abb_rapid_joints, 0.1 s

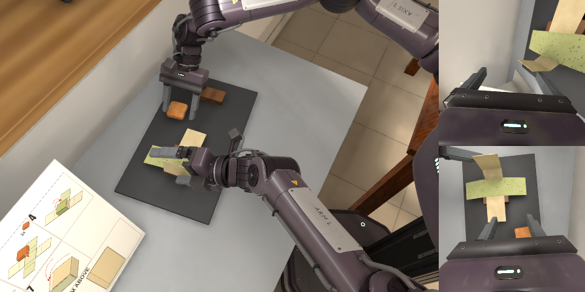R joints 106 34 -124 55 -51 47 -128, 675 -248 104, 15 48 -87, 96 -29 0, 63. L joints 107 7 -122 87 -31 -41 -121, 679 -70 134, 88 -22 -42, -41 10 -91, 110. Torso joints 695. Base. Camera 574 264 835, -1 -49 -87, -100 -4 3
T_ROB_R: MoveAbsJ [106.4,34.0,-124.1,54.6,-51.4,46.9,-128.0], vmax, fine, tool0;
T_ROB_R: g_MoveTo 63.1;
T_ROB_L: MoveAbsJ [107.0,7.2,-122.0,87.4,-31.3,-41.2,-121.2], vmax, fine, tool0;
T_ROB_L: g_MoveTo 110.0;
Set_torso [695.0];
Set_base [0.0,0.0,0.0];

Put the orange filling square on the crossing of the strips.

T_ROB_R: MoveAbsJ [106.0,34.0,-128.1,49.3,-50.8,52.0,-131.8], vmax, fine, tool0;
T_ROB_R: g_MoveTo 72.0;
Set_base [0.1,0.1,0.0];
